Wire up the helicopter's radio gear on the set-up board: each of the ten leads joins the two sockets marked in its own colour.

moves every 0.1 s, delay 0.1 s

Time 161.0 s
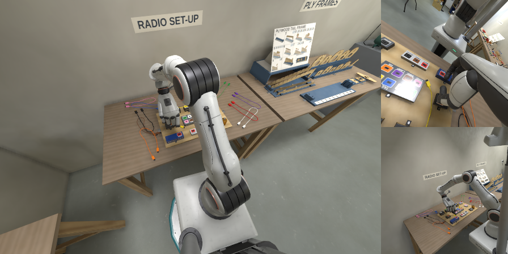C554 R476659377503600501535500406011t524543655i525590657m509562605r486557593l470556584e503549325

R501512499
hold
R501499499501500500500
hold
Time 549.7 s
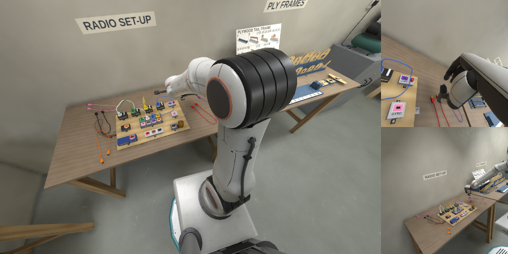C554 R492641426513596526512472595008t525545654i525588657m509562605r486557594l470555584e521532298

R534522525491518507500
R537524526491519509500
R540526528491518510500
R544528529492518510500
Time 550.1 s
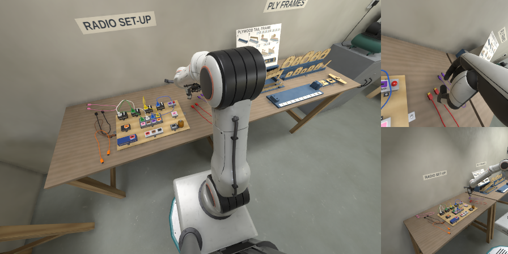C554 R505650435506599511537488592008t525545654i525588657m509562605r486557594l470555584e520536309

R536522523495514508500
R518510511499507503500
hold
R499498498501500499500
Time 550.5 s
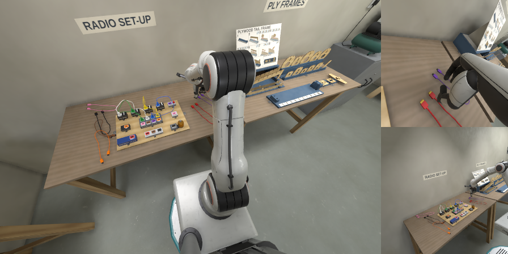C554 R516658443498600503552498585008t525545654i525588657m509562605r486557594l470555584e522542322

hold
hold
R517510511500503500500
R531521521499507501500
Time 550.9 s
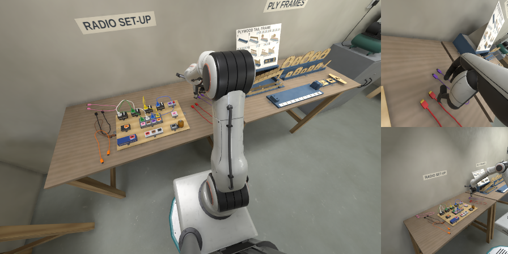C554 R516658443498600504552498585008t525545654i525588656m509562605r486557594l470555584e522542322

R531523520498506501500
R522514513500504501500
R511505506501502500500
hold
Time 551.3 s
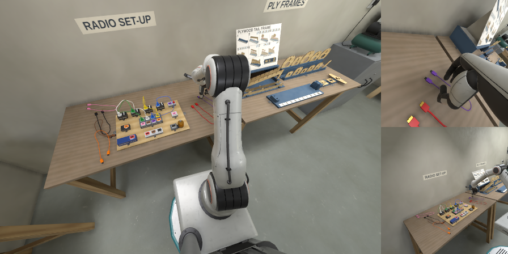C554 R527667450496600501559501581008t525545654i525588657m509562605r486557594l470555584e525549331

R501499500
hold
hold
hold
hold
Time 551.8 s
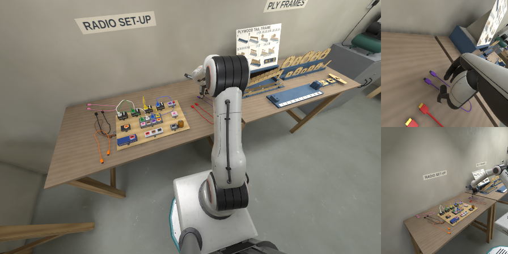C554 R528667451497600502559500581008t525545654i525588656m509562605r486557594l470555584e525549332

R499499499
hold
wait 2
R490504506501504499500
R481510513503508498500
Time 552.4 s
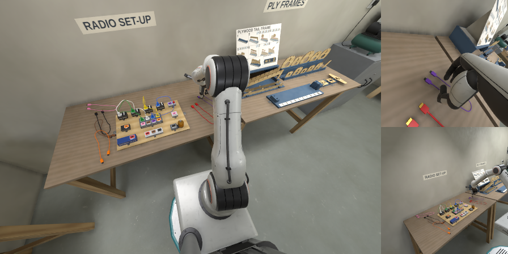C554 R527667451497600502559500581008t525545654i525588656m509562605r486557594l470555584e525549332

R480515512503509497500
R486516508503508498500
R492516505502505499500
R495517502
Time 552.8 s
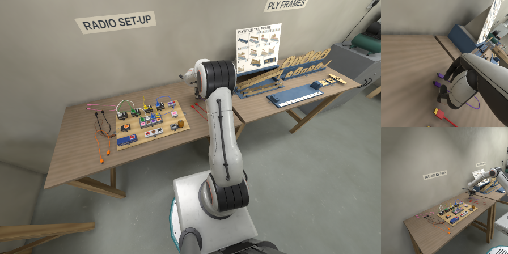C554 R520674456501600506569495572008t525545654i525588656m509562605r486557594l470555584e518558339

R498513501
R499510500
R500506499
hold
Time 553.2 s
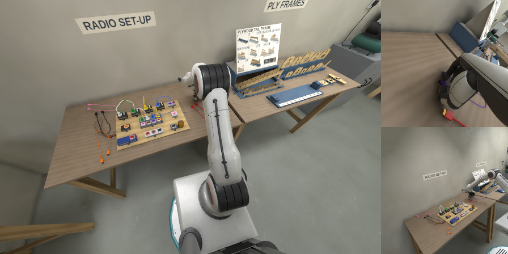C554 R519678457501600507570494571007t525545654i525586655m509562605r486557594l470555584e517560341

Ri499502502
Ri499503502
Rt500502500i500500502
Rt500505501i500497502
Rt500505500
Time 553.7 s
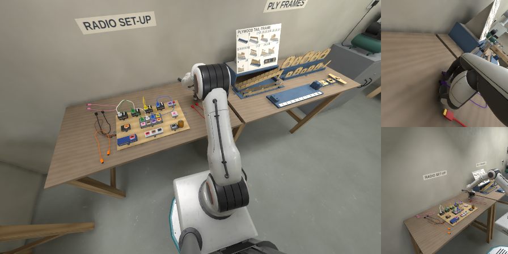C554 R519678458502600508570493571006t525547654i525585655m509562605r486557594l470555584e517560341

Rt500504500i500497501
Rt500503500i501496501
Rt500499500i500499500
Rt500502498i500498498m500500497r500500497l500500498
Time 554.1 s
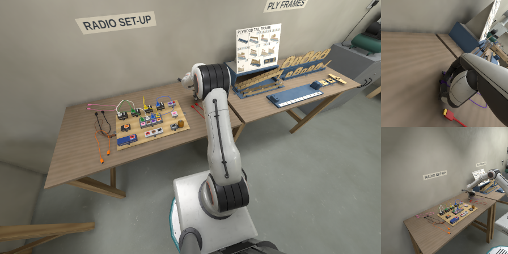C554 R519678458502600507570494571000t525550655i526581656m509562605r486557594l470555584e517560341

Rt501505497i501495497m500499495r500500496l501500496
Rr500500496
R501500498t501506498m500500495r500500496l501501496
R501496498t500507497i500495498m500500495r500500496l501501496
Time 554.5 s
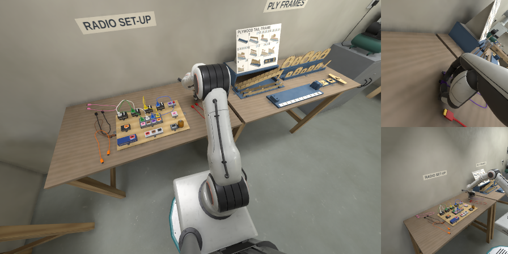C554 R519678457502600507570494572000t525550654i526580655m509561600r486557589l470556580e517560341

R501491498t501508497i501494498m500500496r500501496
R501485499500500500500m500500496r500501496l500501497
R500480499i501493497m500500496r500501496l500501497
R500478499t501508497m500500496r499501496l500501497
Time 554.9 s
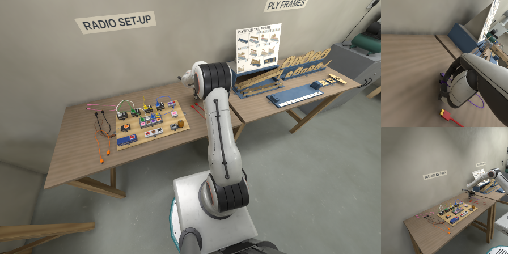C554 R519674457501600507570494571000t525551654i526581656m509561594r486557585l470557576e518558340

R500478499m500501497r499501497l500501497
R500481499
R501489499m500502498r500502498l500501498
hold
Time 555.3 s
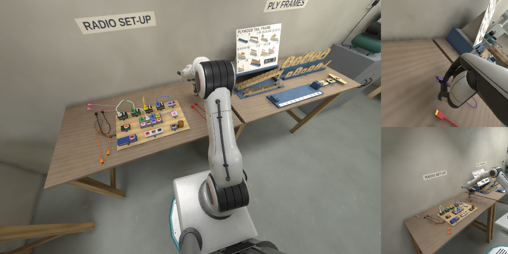C554 R519666457501600507570494572000t525551654i526581656m509562591r486558581l469558573e518555337

hold
Rr499502499
R500497499
R501485498502500500500
R503470496504500500500
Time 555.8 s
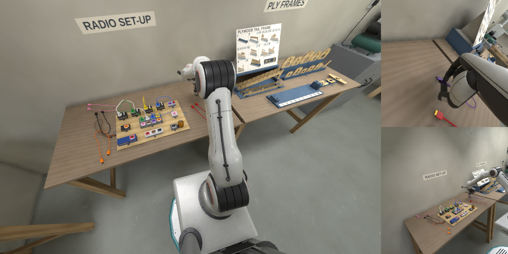C554 R519665457501600507570494571000t525551654i526581656m509564589r485561579l469559572e518553335

R504453494505500501500
R505443493507500500500
R505439493510499498500
R505439492512498497500
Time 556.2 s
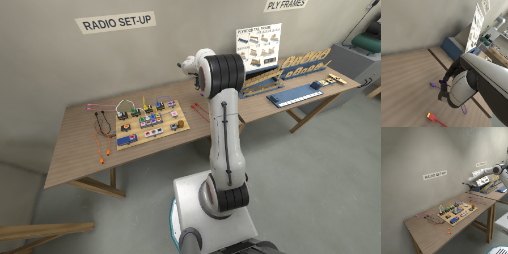C554 R520647456501599515570488571000t525551654i526581656m509564589r485561579l469559572e520546326

R504439492513498496500
R504440492514497495500
R504440492516496495500
R505440491516496495500
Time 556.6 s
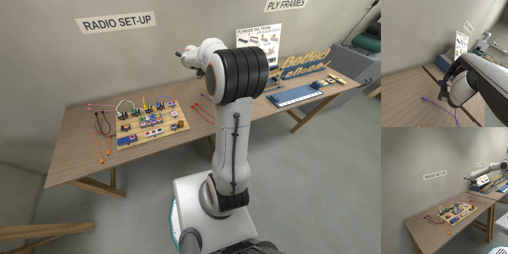C554 R523616453506592538565467569000t525551654i526581656m509564589r485561579l469559572e524534306

R505441491516496495500
R505442492517495495500
R505442492517494495500
R505443492517494495500
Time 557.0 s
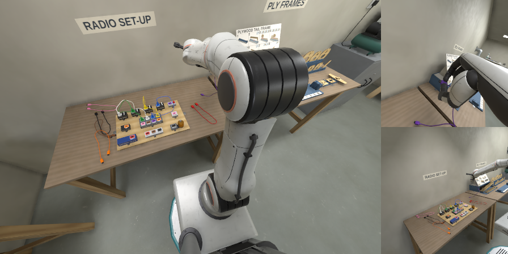C554 R525590451509579560557446562000t525551654i526581656m509564589r485561579l469559572e527530291

R506444492517494495500
R505446492516494495500
R505448492515494494500
R504450490514493494500
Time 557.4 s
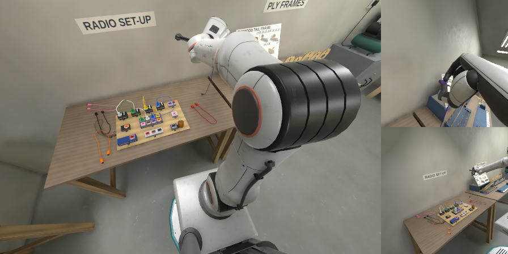C554 R527564449509561579546427551000t525551654i526581656m509564589r485561579l469559572e530528280

R503452484514493493500
R502456479513493492500
R498464478513494489500
R495471478514495486500
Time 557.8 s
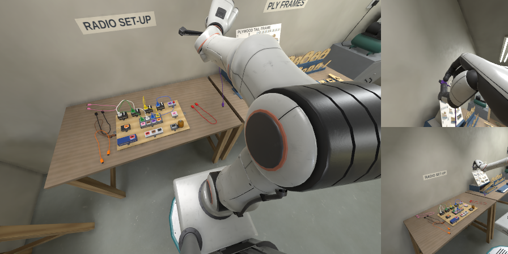C554 R528546444506546589534415541000t525551654i526581656m509564589r485561579l469559572e531528271

R492482481516495482500
R490491483516495479500
R490499482516494477500
R491502479516493477500
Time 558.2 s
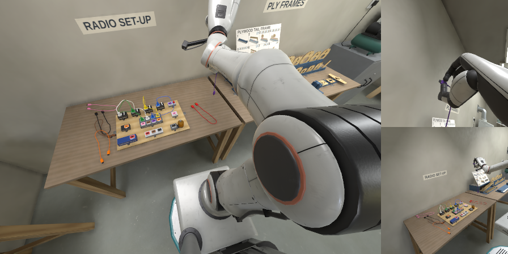C554 R525535435509523597507403522000t525551654i526581656m509564589r485561579l469559572e532529265

R491504475516490478500
R491504472515487477500
R492505470512485477500
R492507469509483477500
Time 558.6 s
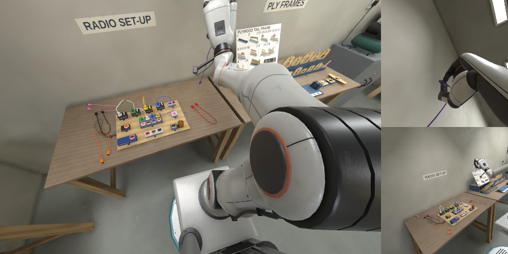C554 R520535424499497600471404497000t525551654i526581656m509564589r485561579l469559572e531529265

R492511468506481477500
R492516469502481477500
R493525472495481479500
R494534474488481482500
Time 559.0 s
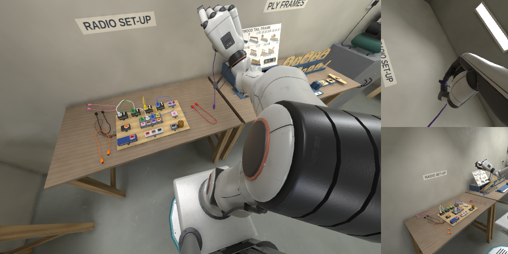C554 R513541408467495594441423475000t525551654i526581656m509564589r485561579l469559572e528529266

R495540480481484485500
R495544486476488487500
R492545489474491489500
R489545491473493489500
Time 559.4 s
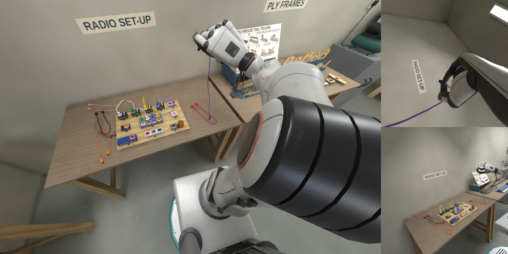C554 R509562399450531581430431483000t525551654i526581656m509564589r485561579l469559572e527528267

R484541492475494486500
R480538492477495485500
R477542491478498485500
R476546492478500486500
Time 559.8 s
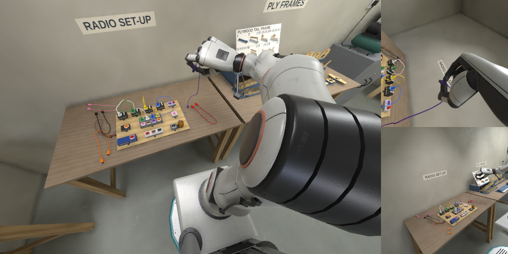C554 R502583394454567559418443501000t525551654i526581656m509564589r485561579l469559572e528528267

R477545495480498486500
R479541499484494487500
R482534504488490488500
R484530507490487489500
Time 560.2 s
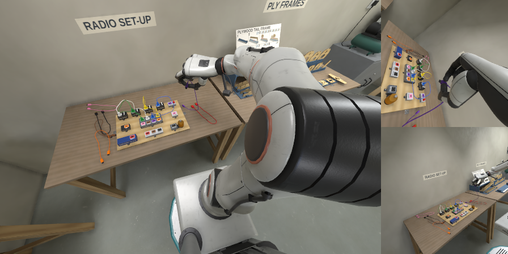C554 R493603392468589534407463509000t525551654i526581656m509564589r485561579l469559572e531528276

R484529508490486490500
R485528507491487491500
R491517504495492495500
hold
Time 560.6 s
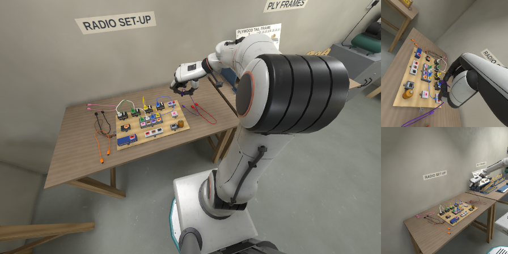C554 R487617394478596515403478494000t525551654i526581656m509564589r485561579l469559572e532530293

R501498499
hold
R499501500500499499500
R493513503497494495500
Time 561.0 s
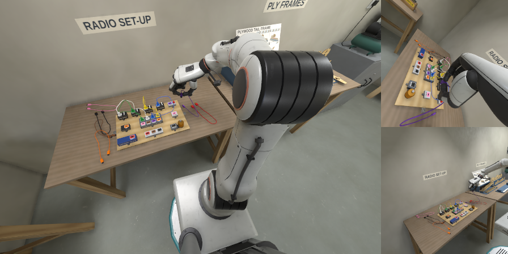C554 R486617394478596515403478493000t525551654i526581656m509564589r485561579l469559572e531530294

R486527506493489491500
R482534509492488489500
R482535508493488488500
R483536507494488489500
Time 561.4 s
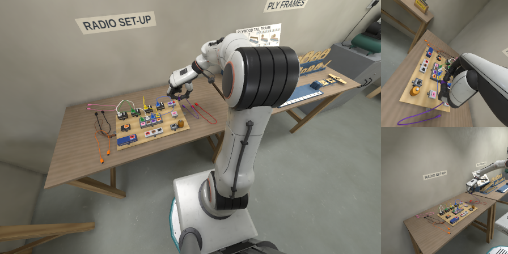C554 R482627396488599504402489481000t525551654i526581656m509564589r485561579l469559572e529534307

R484539507494489490500
R485543507494493493500
R487546505493496496500
R493546503493498497500
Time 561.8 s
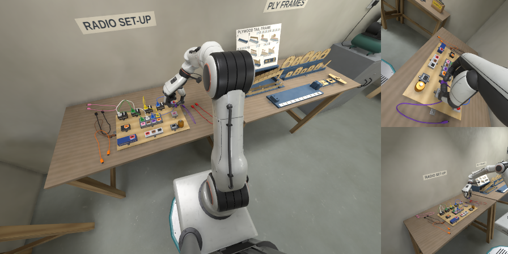C554 R475645399504600492406501467000t525551654i526581656m509564589r485561579l469559572e522544325

R497545502494500499500
R500536501496501500500
R501525500497501500500
R501511500
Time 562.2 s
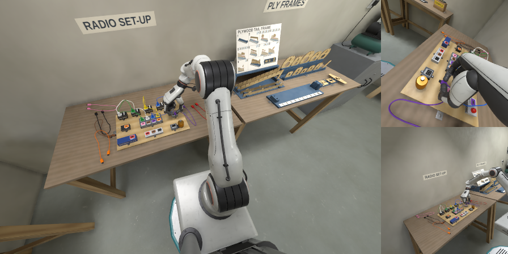C554 R473665399507598482406500465000t525551654i526581656m509564589r485561579l469559572e518556337

hold
R500498499
hold
R501500499
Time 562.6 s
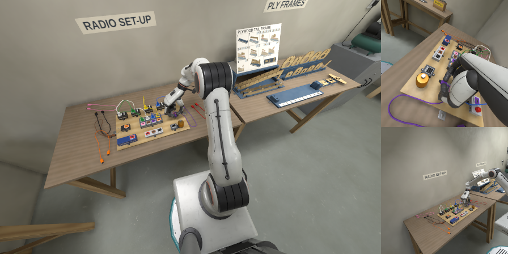C554 R473668399507598480406500466000t525551654i526581656m509564589r485561579l469559572e518557339

R501504500t501507497
R501509501
R501510500t501506497i501494497
R501508500t501506498
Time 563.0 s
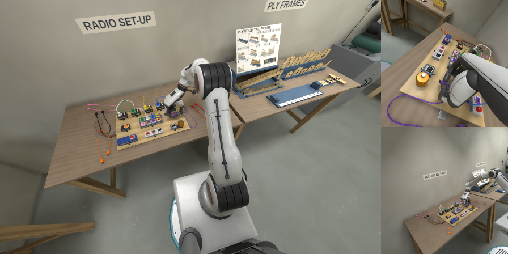C554 R473671400507598481406500466000t525551654i526581656m509564589r485561579l469559572e518559340

R501506500
R500505501
R500504502
R499505502
